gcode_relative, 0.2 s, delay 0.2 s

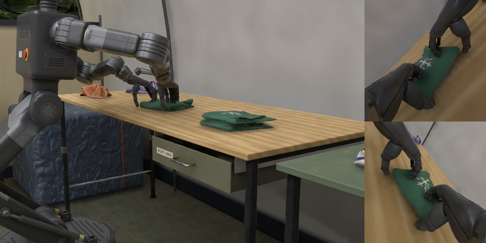R 478 -147 811, 13 12 -98, 73 66 18, 66, tips 15 6 124, 21 87 125, 4 87 125, -12 88 121, -27 89 109. L 446 -17 811, 17 -4 -99, -96 24 -17, 66, tips 15 -7 124, 21 -87 126, 4 -87 125, -12 -88 121, -27 -90 109. Base. Camera -466 -1696 1062, 54 82 -18, 83 -55 0

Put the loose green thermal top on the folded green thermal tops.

T1 G91 G1 X0.5 Y0.6 Z-3.2 A0.0 B0.0 C0.0 S66.3
T2 G91 G1 X0.2 Y0.1 Z-2.3 A0.0 B0.0 C0.0 S65.9
